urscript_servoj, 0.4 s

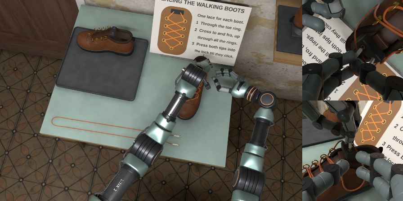R joints 75 1 27 67 -74 13, 789 -39 938, 36 88 -32, 93 -35 8, 9, tips 0 -13 145, 12 13 147, -12 12 146. L joints 80 -18 37 -8 -78 -32, 808 34 952, 62 -10 -78, -51 71 -49, 0, tips 0 6 145, 12 -4 147, -12 -4 147. Torso joints 490. Base. Camera 147 57 2144, 35 11 -93, 31 -95 1
servoj([1.3022, 0.0097, 0.4637, 1.1679, -1.2846, 0.2234]) # right
rq_move(238) # right
set_thumb([0.000, -0.013, 0.145]) # right
set_index([0.012, 0.013, 0.147]) # right
set_middle([-0.012, 0.012, 0.146]) # right
servoj([1.4000, -0.3098, 0.6430, -0.1391, -1.3691, -0.5562]) # left
rq_move(255) # left
set_thumb([0.000, 0.006, 0.145]) # left
set_index([0.012, -0.004, 0.147]) # left
set_middle([-0.012, -0.004, 0.147]) # left
set_torso([0.490])
set_base([0.000, 0.000, 0.0000])

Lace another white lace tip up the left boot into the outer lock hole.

servoj([1.3056, 0.0099, 0.4564, 1.1690, -1.2834, 0.2203]) # right
servoj([1.3779, -0.3088, 0.6585, -0.1434, -1.3653, -0.5606]) # left
set_thumb([0.000, 0.002, 0.144]) # left
set_index([0.012, 0.002, 0.144]) # left
set_middle([-0.012, 0.000, 0.145]) # left
set_base([0.000, 0.000, -0.0002])
